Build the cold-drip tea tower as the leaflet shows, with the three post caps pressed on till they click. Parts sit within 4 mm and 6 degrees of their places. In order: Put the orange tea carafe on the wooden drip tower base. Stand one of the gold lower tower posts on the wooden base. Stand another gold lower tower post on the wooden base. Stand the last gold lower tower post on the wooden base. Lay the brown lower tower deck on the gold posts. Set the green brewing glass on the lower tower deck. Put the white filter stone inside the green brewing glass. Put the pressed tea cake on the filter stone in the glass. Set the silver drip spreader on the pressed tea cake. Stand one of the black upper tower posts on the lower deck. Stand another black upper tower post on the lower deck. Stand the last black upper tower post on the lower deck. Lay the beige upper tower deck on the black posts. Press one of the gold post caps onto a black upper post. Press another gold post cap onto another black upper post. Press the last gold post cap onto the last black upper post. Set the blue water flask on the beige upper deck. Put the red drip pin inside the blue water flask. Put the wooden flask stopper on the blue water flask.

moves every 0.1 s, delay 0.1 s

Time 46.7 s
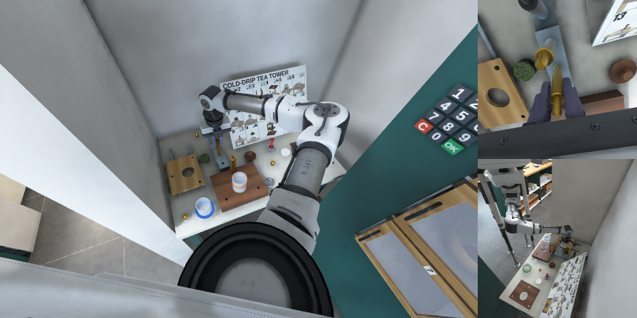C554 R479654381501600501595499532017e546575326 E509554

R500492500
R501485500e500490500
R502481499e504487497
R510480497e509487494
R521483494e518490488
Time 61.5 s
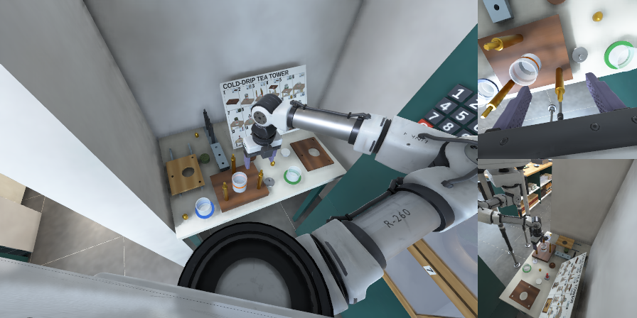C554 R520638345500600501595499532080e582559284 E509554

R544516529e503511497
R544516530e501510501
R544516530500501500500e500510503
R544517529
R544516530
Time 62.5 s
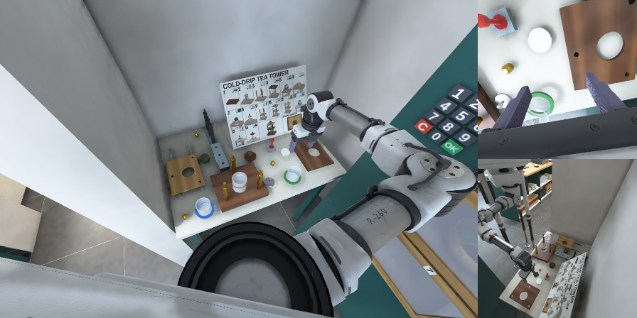C554 R569655375501600500595499532080e581574288 E509554

R525517518
R513515510
R504509504
hold
hold
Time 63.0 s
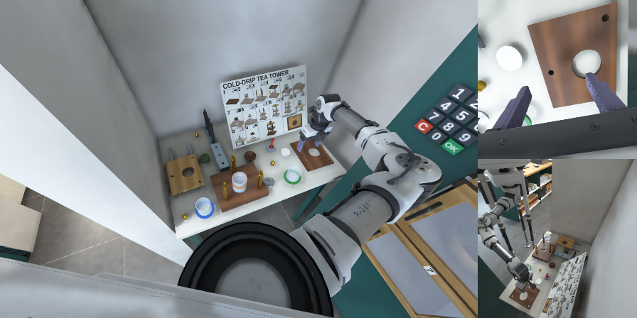C554 R579662381501600500595499532080e578581294 E509554

hold
hold
R500506500
R500512500
R499521500500501500500
R500526501e496512504
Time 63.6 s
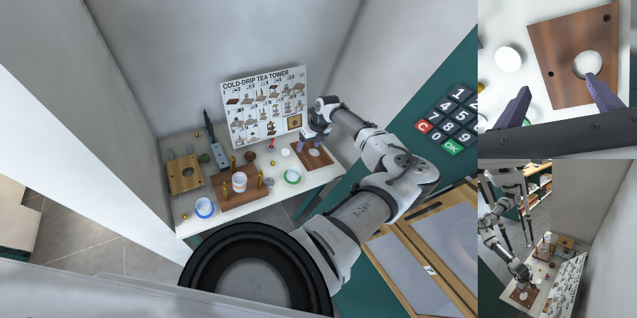C554 R579664381501600500595498532080e578582295 E509554

R500526501e495511506
R499522500
R500516500
R500511499
hold
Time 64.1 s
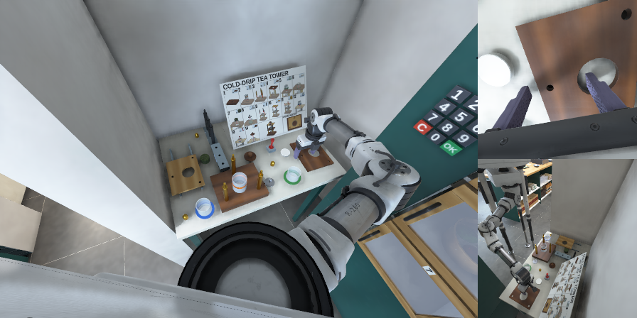C554 R578677381501600500595498531080e576589296 E509554

R500501500
hold
R500500500500500500460
R500500500500500500460
R500500500500500500460
hold
R500500500500500500460
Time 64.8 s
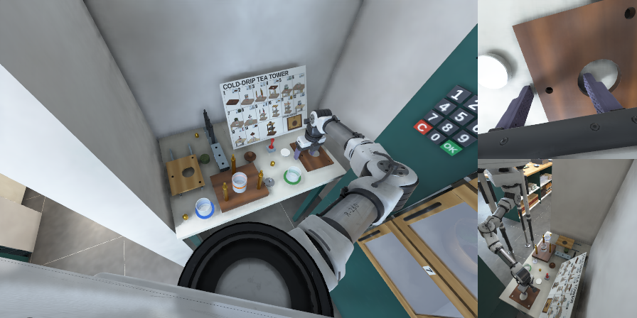C554 R579678381502600501595498531067e575589296 E509554

R500500500500500500460
R500500500500500500490
R500500500500500500490
R500500500500500500490
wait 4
R500498500
R500496500
R500493500
R500489500
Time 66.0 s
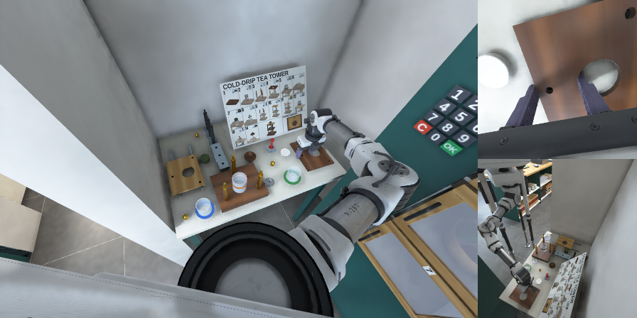C554 R578677381502600500595498531056e576589296 E509554

R500481500
R500471500500502500500
R498461500500507500500e505477497
R495455499500512500500e505471496
R490456497500515500500e505473494
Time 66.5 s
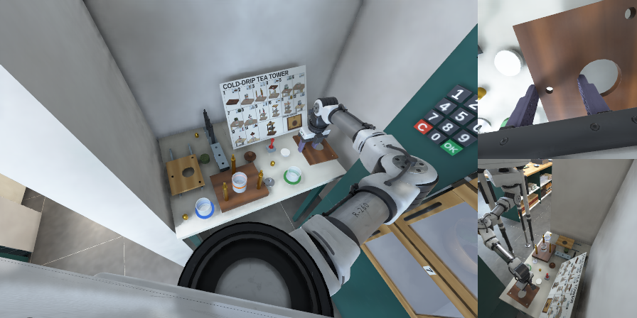C554 R578662381502600501597498524056e578582294 E509554

R486461494500517500500e504476494
R480468492500518500500
R473473490499518500500
R469478488499518500500
R466484486500518500500
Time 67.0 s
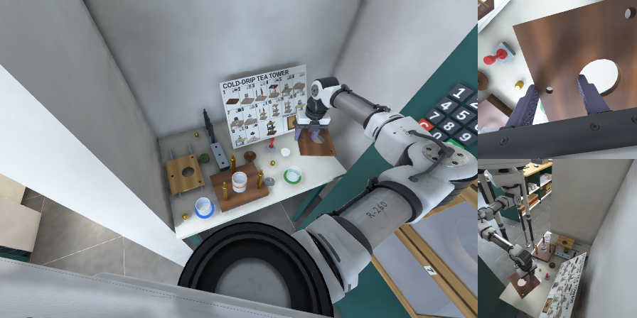C554 R567644377502600501600498492056e580569291 E509554

R464487486500519501500e501485495
R464489486500519501500
R464491486500518500500
R463492486500518500500
R463490486499518500500e496488503
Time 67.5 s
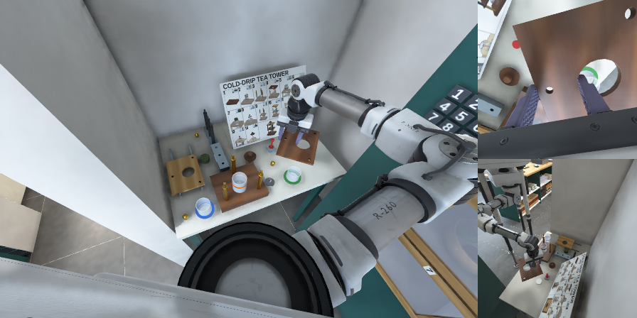C554 R548639371502600501591499459056e580563289 E509554

R463490486499519500500e495486504
R463490486500519500500e494488506
R463490486500518501500e494489506
R464491486500518501500e493488507
R464491486500518500500
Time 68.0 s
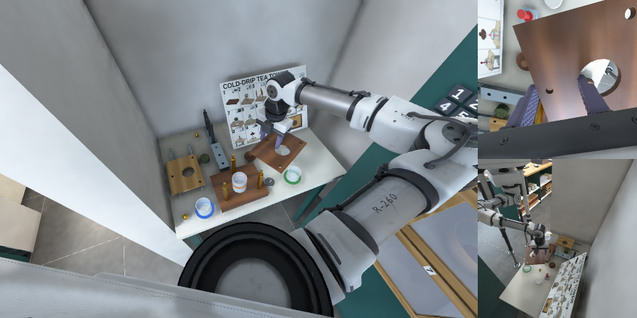C554 R528634364501600501572500431056e577556291 E509554

R463491486500518500500
R463491485500519500500
R462492485499519500500
R462496485499517500500e486490515
R463504486500513500500e486493516
